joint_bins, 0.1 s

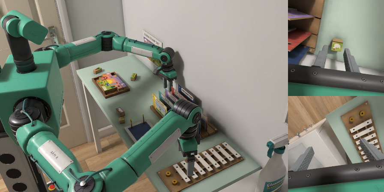R joints 90 60 -78 94 -89 102 -146, 601 -400 220, 0 0 -100, 0 100 0, 110. L joints 82 43 -89 78 85 -84 60, 692 311 55, 1 -1 -100, -42 91 -1, 37. Torso joints 566. Base. Camera 393 -1112 1004, 9 82 -57, 99 -15 -6

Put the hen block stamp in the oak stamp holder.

128 128 128 128 128 128 128 255 125 127 128 126 126 131 127 87 128 128 128 128
